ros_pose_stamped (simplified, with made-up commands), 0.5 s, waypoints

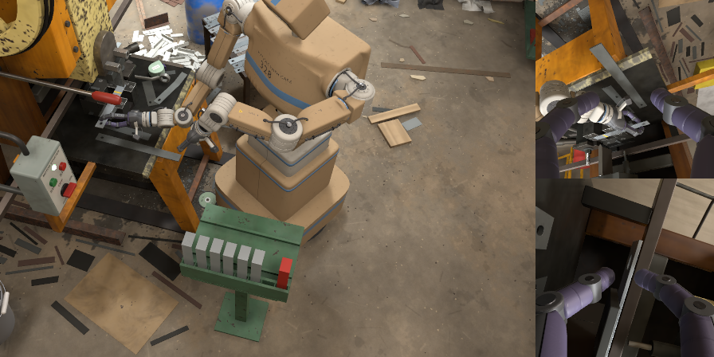R 562 -461 28, 77 -64 0, 17 20 97, 17, tips 0 -17 146, 0 16 147. L 461 -66 175, 14 -46 -88, 99 12 9, 46, tips 0 32 146, 0 -31 146. Base. Camera 1111 885 1655, -42 -37 -83, -71 70 5
right_pose: {position: {x: 0.5617, y: -0.4610, z: 0.0283}, orientation: {x: 0.594, y: 0.384, z: 0.214, w: 0.673}}
right_gripper: {position: 0.0169}
right_thumb: {thumb_x: 0.0000, thumb_y: -0.0171, thumb_z: 0.1463}
right_index: {index_x: 0.0000, index_y: 0.0163, index_z: 0.1466}
left_pose: {position: {x: 0.4609, y: -0.0655, z: 0.1748}, orientation: {x: 0.653, y: 0.716, z: -0.126, w: 0.211}}
left_gripper: {position: 0.0459}
left_thumb: {thumb_x: 0.0000, thumb_y: 0.0318, thumb_z: 0.1463}
left_index: {index_x: 0.0000, index_y: -0.0307, index_z: 0.1464}
base: {forward: 0.0000, left: 0.0000, turn_left: 0.000}

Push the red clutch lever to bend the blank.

right_pose: {position: {x: 0.5440, y: -0.4247, z: 0.0424}, orientation: {x: 0.583, y: 0.392, z: 0.215, w: 0.679}}
right_gripper: {position: 0.0161}
right_thumb: {thumb_x: 0.0000, thumb_y: -0.0170, thumb_z: 0.1465}
right_index: {index_x: 0.0000, index_y: 0.0166, index_z: 0.1466}
left_gripper: {position: 0.0461}
